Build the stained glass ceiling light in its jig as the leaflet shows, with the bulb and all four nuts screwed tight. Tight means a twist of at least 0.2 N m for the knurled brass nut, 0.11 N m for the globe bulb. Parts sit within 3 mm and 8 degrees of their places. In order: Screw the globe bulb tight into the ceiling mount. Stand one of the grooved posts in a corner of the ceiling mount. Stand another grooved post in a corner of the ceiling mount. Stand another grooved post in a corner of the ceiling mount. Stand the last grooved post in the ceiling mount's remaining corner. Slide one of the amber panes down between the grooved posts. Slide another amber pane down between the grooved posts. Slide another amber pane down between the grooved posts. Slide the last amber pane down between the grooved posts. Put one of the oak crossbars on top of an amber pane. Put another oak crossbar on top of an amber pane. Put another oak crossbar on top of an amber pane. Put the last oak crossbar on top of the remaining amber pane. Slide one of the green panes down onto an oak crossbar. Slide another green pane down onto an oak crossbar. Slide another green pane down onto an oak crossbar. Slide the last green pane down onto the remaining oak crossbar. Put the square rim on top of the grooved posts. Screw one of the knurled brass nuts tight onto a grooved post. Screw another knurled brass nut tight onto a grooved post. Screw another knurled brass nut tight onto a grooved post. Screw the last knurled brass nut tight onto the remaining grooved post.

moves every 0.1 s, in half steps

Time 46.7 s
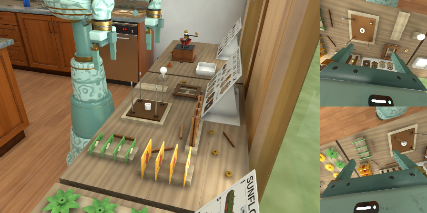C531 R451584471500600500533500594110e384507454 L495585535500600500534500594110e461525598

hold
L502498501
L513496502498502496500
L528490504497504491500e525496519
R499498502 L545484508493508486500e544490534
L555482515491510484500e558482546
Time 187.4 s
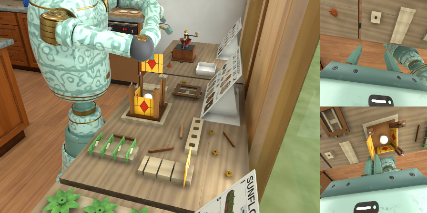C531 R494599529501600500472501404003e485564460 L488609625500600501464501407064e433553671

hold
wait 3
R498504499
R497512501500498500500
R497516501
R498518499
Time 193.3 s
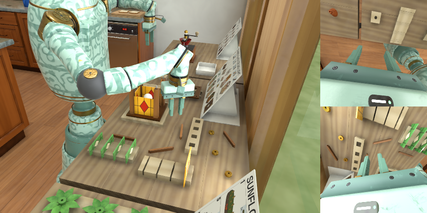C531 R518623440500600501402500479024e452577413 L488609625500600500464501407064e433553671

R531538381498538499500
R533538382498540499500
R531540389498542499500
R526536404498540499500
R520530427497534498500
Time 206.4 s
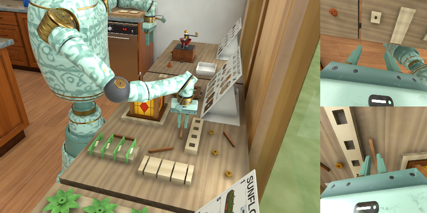C531 R529657473500600500401500516018e465596440 L488609625500600501464501407064e433553671

R498516503
R498526503
R499530502
R500528500
R500522500
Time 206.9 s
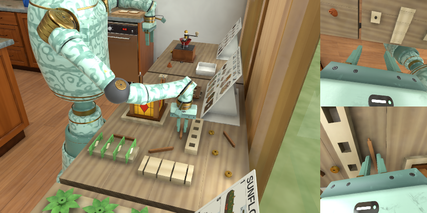C531 R529663474500600500401500516018e464598442 L488609625500600501464501407064e433553671

hold
R498502499
hold
hold
R500500500500500500482
hold
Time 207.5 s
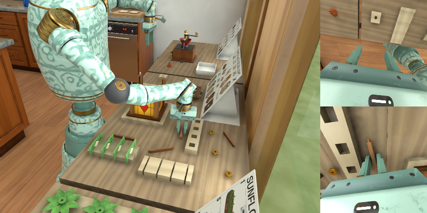C531 R529666474500600500401500515016e464598443 L488609625500600501464501407064e433553671

hold
hold
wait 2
R500484500
R500464500
R499434502
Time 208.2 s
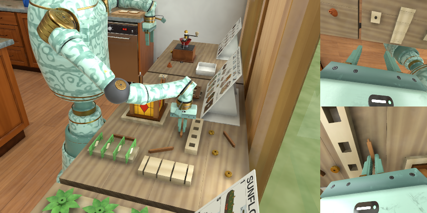C531 R529662474500600500401500516009e464597442 L488609625500600501464501407064e433553671

R498410503
R494392508
R489380517502502501500
R481380528
R473388540501504503500
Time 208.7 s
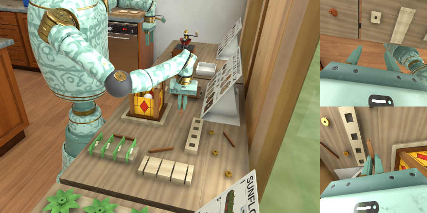C531 R526633477501600500401501517009e468586434 L488609625500600501464501407064e433553671

R462398557501506503500
R452410569501506503500
R443432582501506503500
R438452593501506503500
R438474593501508503500
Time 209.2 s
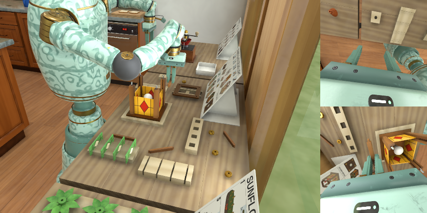C531 R513612497501600500403501522009e475571436 L488609625500600501464501407064e433553671

R442492584501508503500
R458504559501506503500
R478512533e507512522
R490522515e499522512
R495528504500500500500e497524505
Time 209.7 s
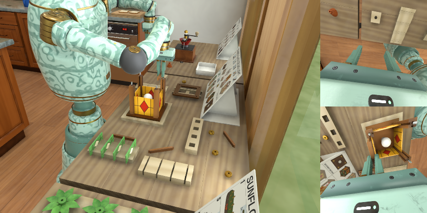C531 R504614511500600500404499527009e479570444 L488609625500600501464501407064e433553671

R498516499
hold
R500500500
hold
hold
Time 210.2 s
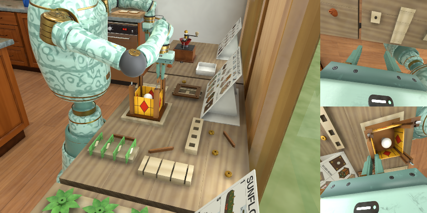C531 R504616511500600500404500527009e479572444 L488609625500600501464501407064e433553671

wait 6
R499504502
R497510501
R498516499
R498518499
R500518500
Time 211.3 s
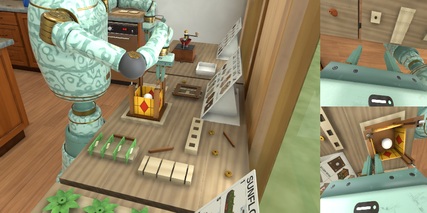C531 R504619511500600500404500527009e478575444 L488609625500600501464501407064e433553671

R500518500
R500514500
R498510499
R497510501
R500510500
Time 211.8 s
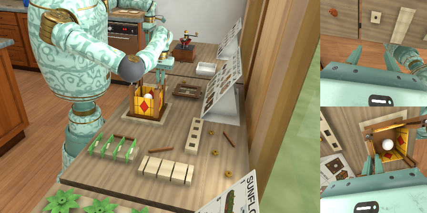C531 R504623511500600500404500527009e477578444 L488609625500600501464501407064e433553671

R500506500
hold
R498500499
hold
R500502500
R500516500
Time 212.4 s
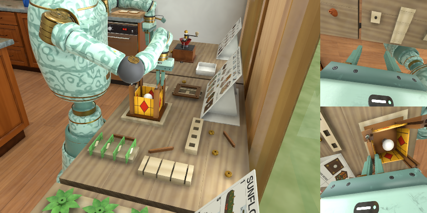C531 R504624511500600500404500527009e477578444 L488609625500600501464501407064e433553671

R498534499
R498546499e483540503
R498550499499500497500e479544506
R500538500
R500522500
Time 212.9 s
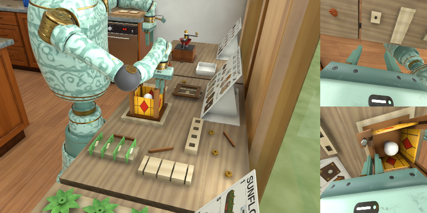C531 R504635511501600500404501527009e473587445 L488609625500600501464501407064e433553671

R500510500
R498504499
hold
hold
R498504499500500500519
hold
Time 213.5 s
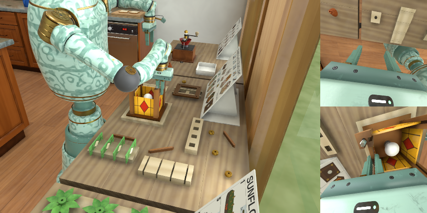C531 R504636511501600500404501527018e473588445 L488609625500600500464501407064e433553671

hold
hold
hold
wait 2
R500486500
R500468500
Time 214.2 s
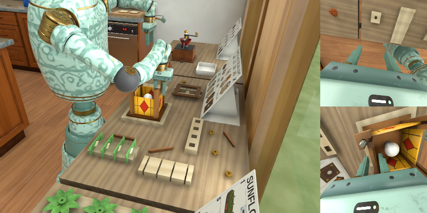C531 R504635511501600500404501527028e473587445 L488609625500600501464501407064e433553671

R500440500
R500418500
R499408502502500501500
R499410502e521434497
R499432502e514452500
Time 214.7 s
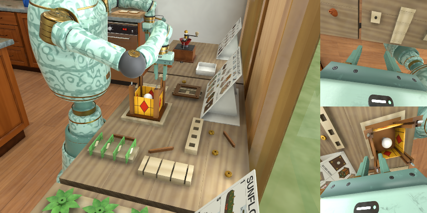C531 R504615511501600500404501527028e479572443 L488609625500600501464501407064e433553671

R500458500e509468501
R500478500e504482501
hold
hold
hold
B500500503
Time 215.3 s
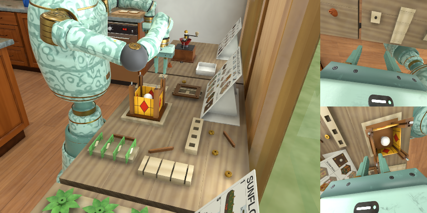C531 R504609511501600500404501527028e480567443 L488609625500600501464501407064e433553671

B501499513
B503497527
B504495541
B505495552
B506494561
